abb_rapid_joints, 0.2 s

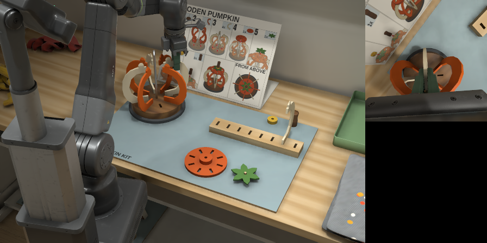R joints 8 36 77 0 67 53, 572 -136 164, 0 0 -100, -87 -49 0, 5. Torso joints 413. Camera -962 -487 1137, 77 17 -61, 20 -98 -2
MoveAbsJ [7.8,35.8,76.7,0.0,67.5,52.9], vmax, fine, tool0;
g_MoveTo 5.4;
Set_torso [413.4];

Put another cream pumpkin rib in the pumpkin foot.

MoveAbsJ [7.8,36.2,77.0,-0.1,66.9,53.0], vmax, fine, tool0;
g_MoveTo 0.4;
